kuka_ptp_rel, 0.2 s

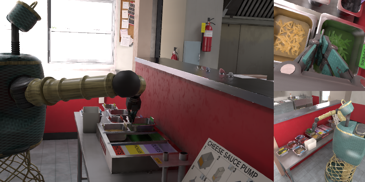R joints 109 54 67 118 103 51 -17, 686 -128 145, 15 45 -88, 96 -27 3, 4. Torso joints 577. Camera -185 -1732 630, 48 86 -17, 87 -48 4

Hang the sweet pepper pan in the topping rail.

PTP_REL {A1 -0.83, A2 -0.18, A3 -0.75, A4 0.10, A5 -1.21, A6 -1.16, A7 0.30}
GRIP(0.0)
